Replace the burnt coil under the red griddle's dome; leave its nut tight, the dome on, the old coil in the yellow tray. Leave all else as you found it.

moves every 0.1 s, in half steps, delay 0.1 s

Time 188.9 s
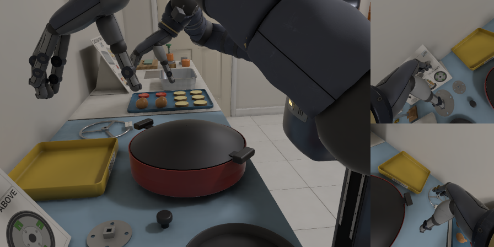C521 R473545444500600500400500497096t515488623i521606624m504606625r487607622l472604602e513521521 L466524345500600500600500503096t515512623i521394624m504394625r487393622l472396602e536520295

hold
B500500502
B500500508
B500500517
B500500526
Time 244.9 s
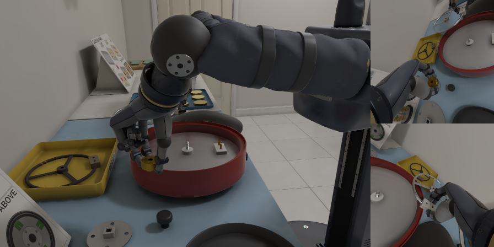C521 R492562433483598498402483486019t514529624i523562625m505562625r490543556l478542551e512512515 L483560354500600500570500428023t514473624i523435625m506434625r490457555l478459551e575525340

R573498429500504500500
R573498427
R571498428500504500500
R567500432
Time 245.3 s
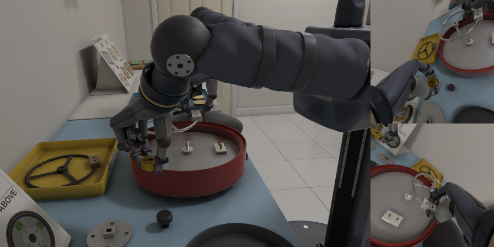C521 R507562417483599499402483489019t514529624i523562625m505562625r490543556l478542551e514510494 L483560354500600500570500428023t514473624i523435625m506434625r490457555l478459551e575525340

R551506449500502502500
R532514468
R515524485
R506528496
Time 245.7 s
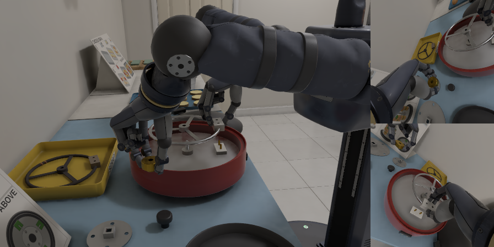C521 R517564407482598499402482491019t514529624i523562625m505562625r490543556l478542551e517511483 L483560354500600500570500428023t514473624i523435625m506434625r490457555l478459551e575525340

R502518500
hold
hold
hold
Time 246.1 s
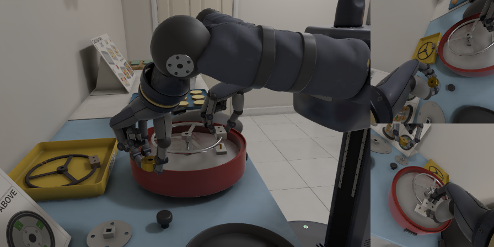C521 R517568407482598499402482490019t514529624i523562625m505562625r490543556l478542551e517512483 L483560354500600500570500428023t514473624i523435625m506434625r490457555l478459551e575525340

hold
R500502500498502500500t501526491i499485495m500486494
R502504500
R502502500500502502500
hold
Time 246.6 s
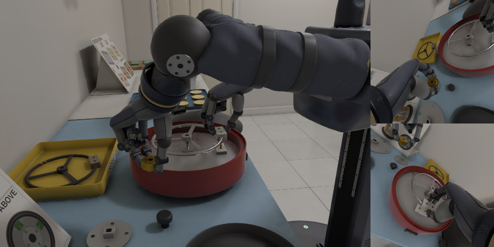C521 R517569407483599498402483492018t513529624i524561625m506563626r490543556l478542551e517513482 L483560354500600500570500428023t514473624i523435625m506434625r490457555l478459551e575525340

Lt502484496
Rt505526491i497487495m499485493
hold
hold
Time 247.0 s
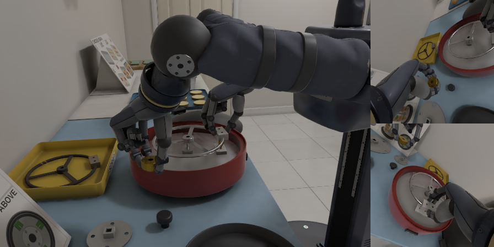C521 R517569407482598499402482492018t512529624i524561625m506563626r490543556l478542551e517513482 L483560354500600500570500428023t514473624i523435625m506434625r490457555l478459551e575525340

R500498502498514502500
R500496500496526504500
R502498498498520504500
Rt505527491
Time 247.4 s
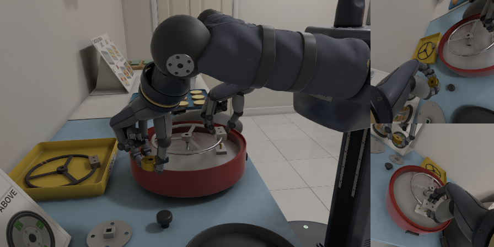C521 R517568407481598499402481503018t513528624i524561625m506563626r490543556l478542551e519513479 L483560354500600500570500428023t515473624i523435625m506434625r490457555l478459551e575525340

hold
hold
hold
hold
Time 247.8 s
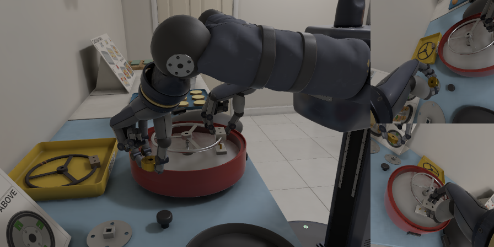C521 R517568407481598500402481505018t513529624i524561625m506563626r490543556l478542551e519513479 L483560354500600500570500428023t515473624i523435625m506434625r490457555l478459551e575525340

R500502500t506527490
R500504500500500500500
R500506500
R500506498
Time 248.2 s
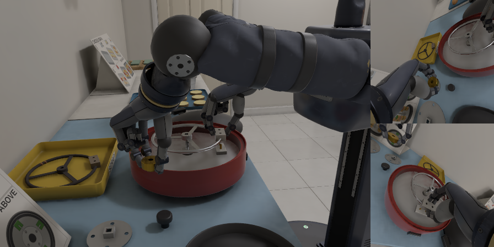C521 R517569407481598500402481505018t515528624i524562626m506562626r490543556l478542551e519513478 L483560354500600500570500428023t515473624i523435625m506434625r490457555l478459551e575525340

R502506498
R502506498
hold
hold
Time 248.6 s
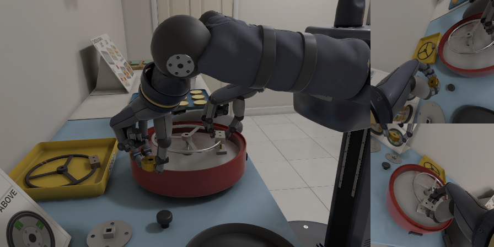C521 R517571406481598500402481505018t516528624i524562626m506561625r490543556l478542551e519514478 L483560354500600500570500428023t515473624i523435625m506434625r490457555l478459551e575525340

Lt500484496
Rt502527490i498485494m499487494
hold
hold
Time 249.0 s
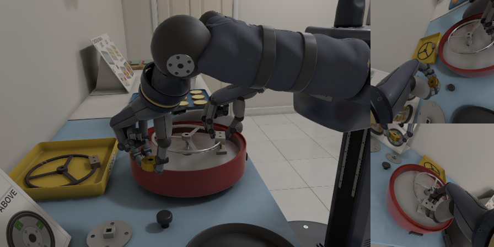C521 R517571406481598500402481505018t516528624i524562625m506561625r490543556l478542551e519514478 L483560354500600500570500428023t514473624i523435625m506434625r490457555l478459551e575525340

R500500498
hold
R502500496
R502498496
R500498496
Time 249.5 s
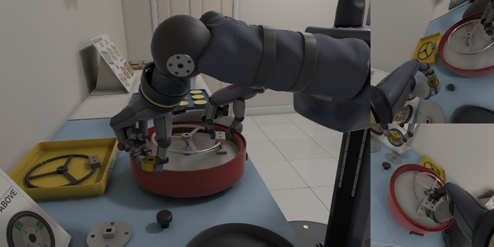C521 R517571406481598500402481505018t516528624i524561625m506561625r490543556l478542551e519514477 L483560354500600500570500428023t514473624i523435625m506434625r490457555l478459551e575525340

R500498496
R502500496
R502500496t501527490
hold
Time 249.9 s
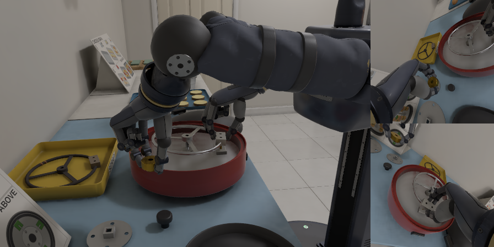C521 R517571405481598500402481505018t516528624i524561625m506561625r490543556l478542551e519514476 L483560354500600500570500428023t514473624i523435625m506434625r490457555l478459551e575525340

hold
hold
hold
hold
R500508506500492498500
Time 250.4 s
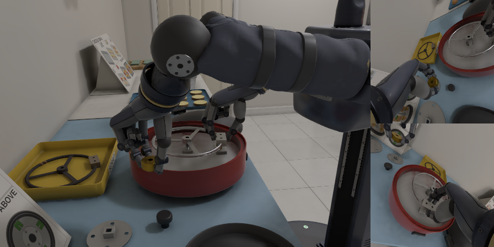C521 R517571405481598500402481505018t515528624i524561625m506562625r490543556l478542551e519514476 L483560354500600500570500428023t514473624i523435625m506434625r490457555l478459551e575525340

R497516510502486496500
R497520514502484496500
R497524514502486496500
R497524512502490496500
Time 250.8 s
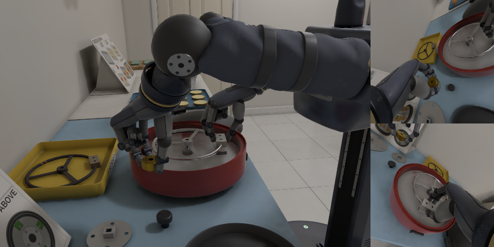C521 R517573406483599498402483495018t516529624i524562625m506562625r490543556l478542551e517515481 L483560354500600500570500428023t514473624i523435625m506434625r490457555l478459551e575525340

Rt502526490i497486495
hold
hold
hold
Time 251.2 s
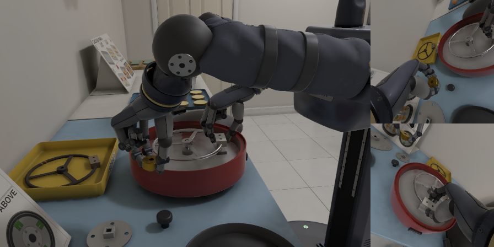C521 R517573406484599498402484492018t517530623i524563625m506562625r490543556l478542551e516515482 L483560354500600500570500428023t514473624i523435625m506434625r490457555l478459551e575525340

R498508504
R498500504
R498492502
R500484502500500502500
R502476500498500502500
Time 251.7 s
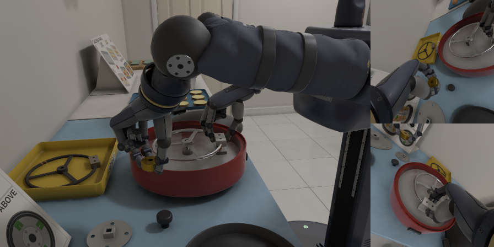C521 R517572407485599499401485492018t517529623i524563625m506562626r490543556l478542551e517514482 L483560354500600500570500428023t514473624i523435625m506434625r490457555l478459551e575525340

R502478498
R500486498
R500494500500500502500
hold
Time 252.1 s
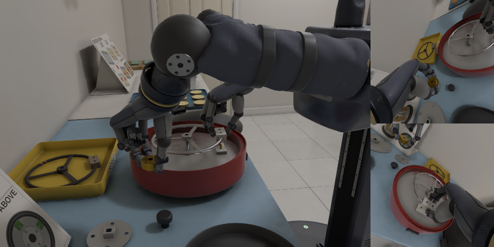C521 R517569406485599498402485492018t517530623i523563625m506562626r490543556l478542551e517513483 L483560354500600500570500428023t514473624i523435625m506434625r490457555l478459551e575525340

hold
R502498500
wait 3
R500500504500496502500
R501502508502490502500
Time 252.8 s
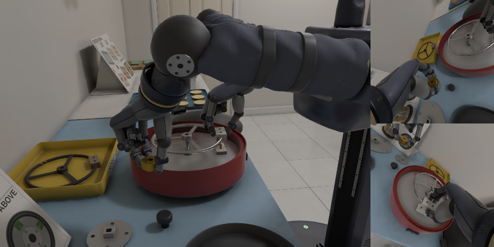C521 R517569406484599498402484492018t517530623i523563625m506562626r490543556l478542551e517513483 L483560354500600500570500428023t514473624i523435625m506434625r490457555l478459551e575525340

R501500508
hold
hold
hold
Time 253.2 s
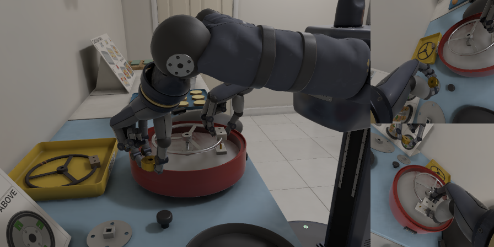C521 R517569408484599498402484487018t517530623i523563625m506562626r490543556l478542551e517512484 L483560354500600500570500428023t514473624i523435625m506434625r490457555l478459551e575525340

hold
hold
R500504500
R500508500
R500510500
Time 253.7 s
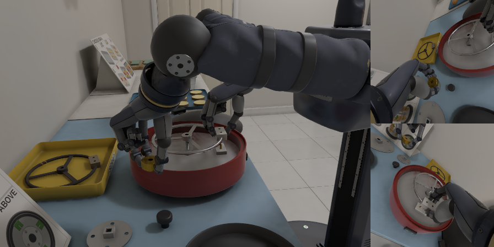C521 R517570408484599498402484488018t517530623i523563625m506562626r490543556l478542551e516513484 L483560354500600500570500428023t514473624i523435625m506434625r490457555l478459551e575525340

R500508500 Lt502484495
hold
R502500502
hold
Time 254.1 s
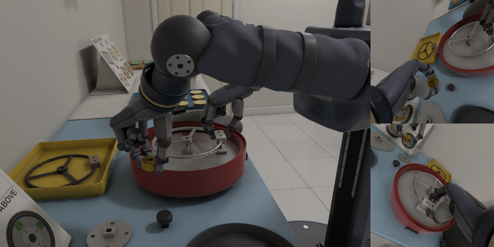C521 R517572407484599498402484488018t517530623i523563625m506562626r490543556l478542551e516514484 L483560354500600500570500428023t515473624i523435625m506434625r490457555l478459551e575525340

hold
hold
R500508500
R500518500
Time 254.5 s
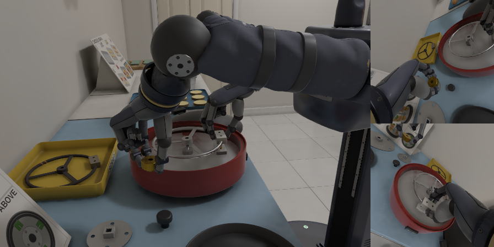C521 R517572408484599498402484488018t517530623i523563625m506562626r490543556l478542551e516514484 L483560354500600500570500428023t515473624i523435625m506434625r490457555l478459551e575525340

R502522502
R502518502498500502500
R502510502
hold
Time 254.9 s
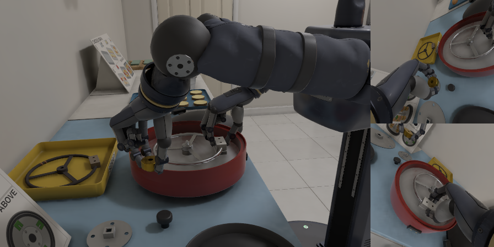C521 R517576408483599497402483488018t517530623i523563625m506562626r490543556l478542551e516516483 L483560354500600500570500428023t515473624i523435625m506434625r490457555l478459551e575525340

R502500500500500500500
Rt502525491m500485493
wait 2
Rt501513497i499492498m499492497
R500498500t499500500i499500500m499500500
Rt500499500i500502500m499501500
R502494500t500498500i500503500m500503500
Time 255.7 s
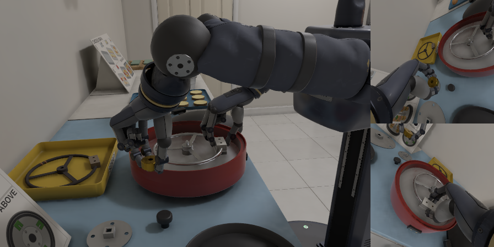C521 R517576408483599497402483488022t516528624i523565626m506564626r490543556l478542551e516516483 L483560354500600500570500428023t515473624i523435625m506434625r490457555l478459551e575525340

R502476502500498500500t500497500i500503500m500504500 Lt500484496
R500454502t500493500i500507500m500509500r500499502l500499501
R495438510500492498500t499495500m500507499r501497503l501498505
R489434521500486496500r500498506l500499503 L502498504
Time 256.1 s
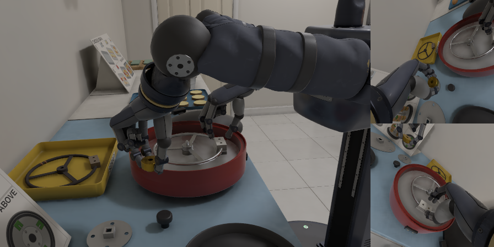C521 R517568408484599497403484485034t516522624i523571626m506572626r490541558l478541553e516511487 L483560354500600500570500428023t514473624i523435625m506434625r490457555l478459551e575525340

R473452550500482494500r500499504l501498505 L507500522500492500500
R459474579502480494500l501499504 L513502547500482500500
R452486595502478494500r500500502 L519502571500474500500
R452488597502478494500r500500502l500500502 L524502588500468500500
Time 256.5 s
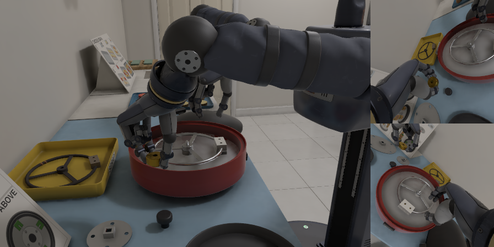C521 R509560423488599496405488470036t516521624i523573626m506573625r490540562l479539558e512510509 L485561363501600500578500437023t514473624i523435625m506434625r490457555l478459551e580524336

R452490597502478494500r500500502l500500502 L528502594500464502500
R450490595502478494500r500500502 L530504596500462500500e520462499
R450488593502478494500r500500502 L528504598500462500500e505456510
R450488595502478494500r500500502 L528502598502462500500e495452520
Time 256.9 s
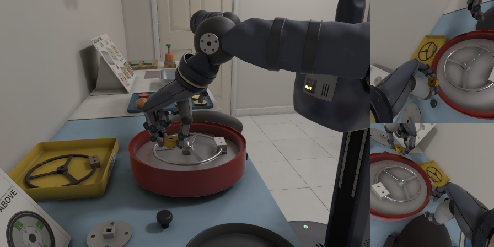C521 R499558444494600496411493455036t516521624i523573626m506573625r490540565l478539560e515515538 L491561383500600499592500461023t514473624i523435625m506434625r490457555l478459551e584516336

R450488595504478494500 L528504596502462500500e484454527
R452488593504478494500 L526506588500462500500
R452488591504478494500 L518514565500464500500
R454490585504480496500 L511524541502466500500
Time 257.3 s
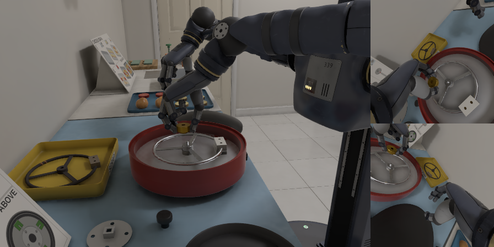C521 R488555464498600498420498440036t516521624i523573626m506573625r490540566l479539560e524521558 L497563402500600499599500487023t514473624i523435625m506434625r490457555l478459551e579507343

R464492568502484498500 L505530520502468498500
R475494546502488498500 L502532506500472498500
R488498523 L502522500500484500500
hold
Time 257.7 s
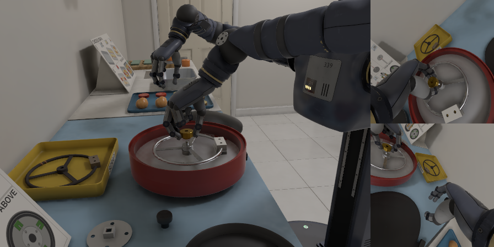C521 R482554475500600499425500433036t516521624i523573626m506573625r490540566l479539560e528525565 L497569405500600500600500506023t514473624i523435625m506434625r490457555l478459551e575507346

L500500498500498500500
R500498498
hold
hold
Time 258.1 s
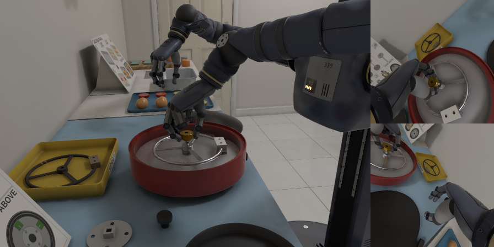C521 R482554475500600500425500433036t516521624i523573626m506573625r490540566l479539560e528525565 L497569404500600500600500507023t514473624i523435625m506434625r490457555l478459551e575507346

hold
L502504500
L502508500e500496502
L502510500
L500508502
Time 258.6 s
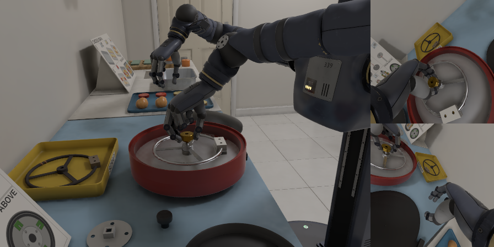C521 R482554475500600500425500433036t516521624i523573626m506573625r490540566l479539560e528525565 L497570404500600500600500507023t514473624i523436625m506434625r490457555l478459551e575506346

L500512502
L500516500
Lt503484496
hold
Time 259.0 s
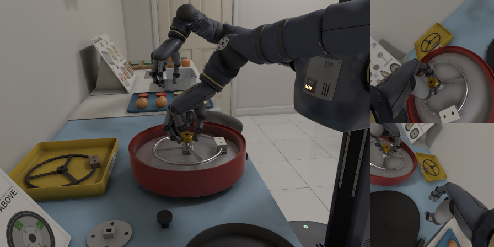C521 R483554475500600500425500433036t516521624i523573626m506573625r490540566l479539560e528525565 L497571404500600500600500507022t513473624i523436624m506434625r490457555l478459551e575507346

hold
L500502500
hold
hold
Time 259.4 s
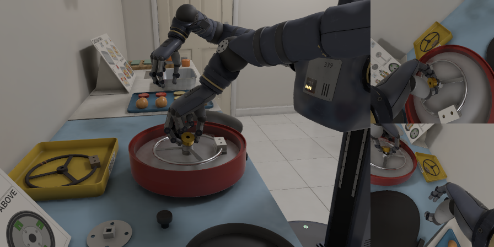C521 R483554475500600500425500434036t516521624i523573626m506573625r490540566l479539560e528525565 L498572405500600500600500507021t515473624i523438624m506434625r490457555l478459551e575507346

L500502500500506500500t500480494i500504499m500511496
L500502500500512500500
L500502500500520500500
L500502500500530500500
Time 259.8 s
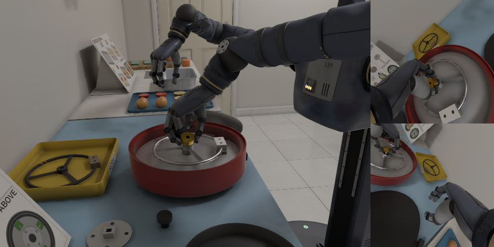C521 R482554475500600500425500433036t516521624i523573626m506573625r490540566l479539560e528525565 L498572405500600500600500499021t515472624i523438624m506434625r490457555l478459551e576508345

L500502500500548500500
L500504500502566500500t499480494
L500504500502576500500
L500502500500578500500
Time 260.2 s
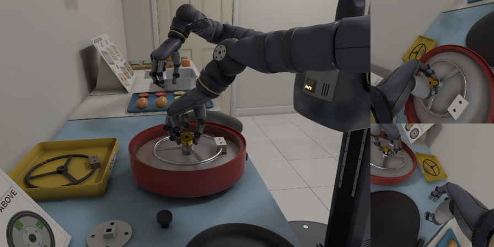C521 R483554475500600500425500433036t516521624i523573626m506573625r490540566l479539560e528525565 L498572405500600500590500456021t515472624i523438624m506434625r490457555l478459551e578515340

L500502500500578500500
L500504500502580498500
L500504500502586498500
L500504500502594500500
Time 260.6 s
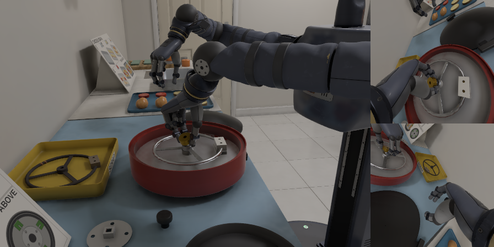C521 R482554475500600500425500434036t516521624i523573626m506573625r490540566l479539560e528525565 L498572404500600499549499413021t515472624i523438624m506434625r490457555l478459551e574526340

L500504502500604500500e439538548
L500504502500610498500
L500504502500612498500e422512585
L502504500502608498500
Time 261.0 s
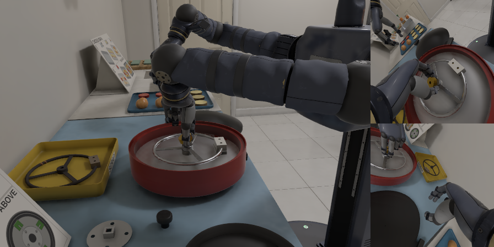C521 R482554475500600500425500434036t516521624i523573626m506573625r490540566l479539560e528525565 L497573404500600499473499404021t514472624i523438624m506434625r490457555l478459551e559532353

L502502502502572498500
L502502502500528498500
hold
hold
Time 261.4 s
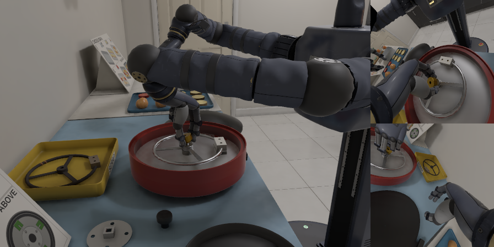C521 R482554475500600500425500433036t516521624i523573626m506573625r490540566l479539560e528525565 L497573404500600500445500417021t515472624i523438624m506434625r490457555l478459551e554532361

L506504504t500484495i499504499m500510497
L507504509t500494499i500501500m500504499
L509504513t501500500i500499500m500499500
L507504516500500500500t501500500i500496500m500496500
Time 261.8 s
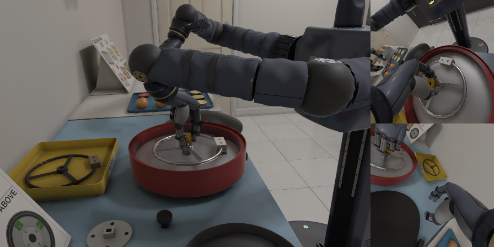C521 R482554475500600500425500433036t516521624i523573626m506573625r490540566l479539560e528525565 L498573405500600500445500417025t515477625i523438624m506436624r490457555l478459551e554533361

L496502524500486500500t500499499i500496500m500494500
L486500533502472500500t499498499i500495500m500495500e502494498
L489500539502466500500m500498500
L499498540502466500500t499492499
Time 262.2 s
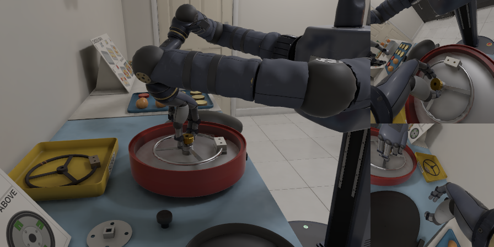C521 R482554475500600500425500433036t516521624i523573626m506573625r490540566l479539560e528525565 L496574410500600500460500408038t513485625i523433624m506430624r490457555l478459551e554532360

R502500502 L512496533500464500500t501490498
L523496522500464500500t505489499
L528498506502464500500t508490499
L529500492502462500500t511494500
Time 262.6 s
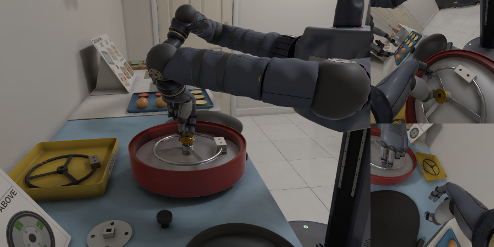C521 R482554476500600500425500434036t516521624i523573626m506573625r490540566l479539560e528525565 L499573416500600500484500401025t508471622i523432624m506430624r490457555l478459551e559532354

L520502475500462500500t511501501e545490451
L506504464500462500500t508505502e543490457
L492502463502462500500t504508502e534494466
L480502467502464500500t500509502e521496479
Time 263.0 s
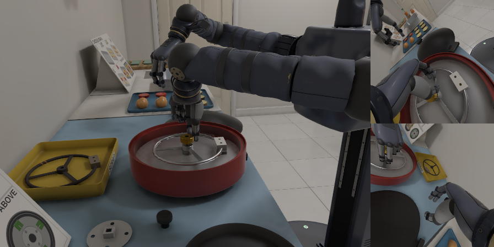C521 R483554475500600500425500433036t516521624i523573626m506573625r490540566l479539560e528525565 L501573410500600499512499401026t521472623i523432624m506430624r490457555l478459551e567530345

L469500476502464500500t498507501e511494491
L463500486500464502500t495505501
L460498497500464502500t492503500
L461498512500464500500t491498499
